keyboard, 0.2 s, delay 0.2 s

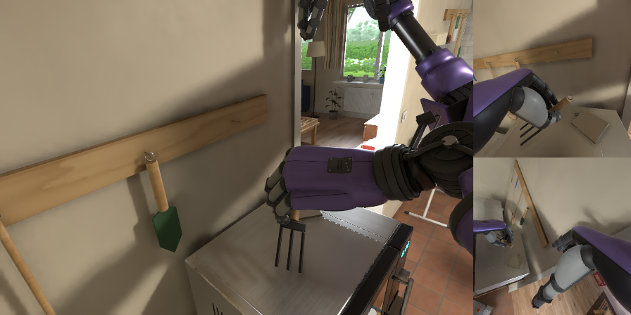R 296 -3 775, 0 100 0, -100 0 2, 168, tips 26 -19 216, 37 182 218, 7 183 219, -22 184 213, -49 181 180. L 114 362 535, -17 82 55, 92 33 -21, 18, tips 26 -57 218, 36 -102 219, 7 -100 219, -22 -97 213, -49 -99 191. Camera 501, -4 42 91, 100 9 0

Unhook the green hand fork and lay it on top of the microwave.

L> d9 f12 s11 k6 e5 x15
